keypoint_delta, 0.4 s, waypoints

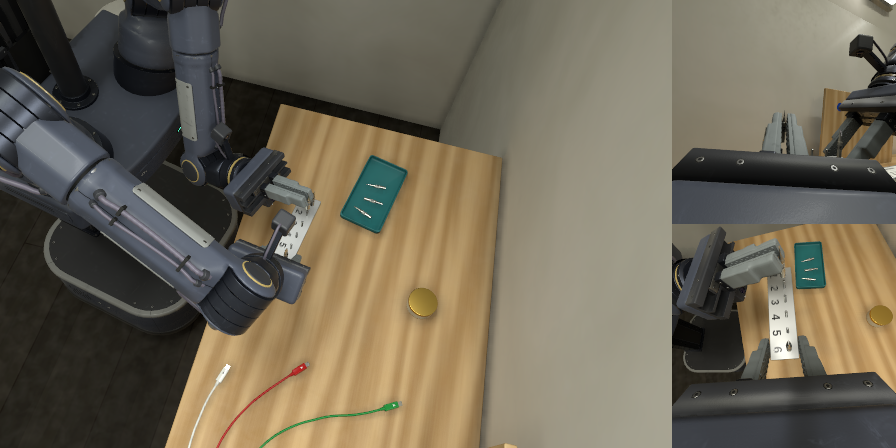R 7 792 350, 23 78 59, 93 0 -36, 35. L 34 751 437, 76 -41 -50, -55 0 -83, 6. Camera 988, 10 88 46, 99 -12 0

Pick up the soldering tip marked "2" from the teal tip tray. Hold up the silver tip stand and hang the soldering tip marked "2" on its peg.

R500500500509499497490499504 L501506499502499506496499496
